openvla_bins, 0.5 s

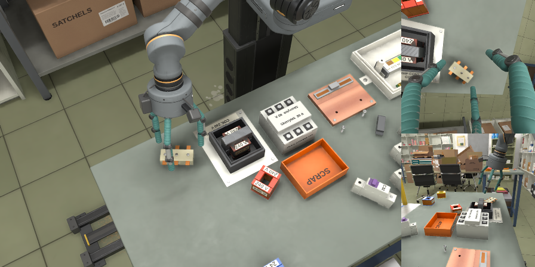R -59 42 1081, 5 77 64, -17 63 -75, 112. Camera 2072, -5 -51 -86

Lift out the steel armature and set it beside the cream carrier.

173 115 121 138 213 186 214
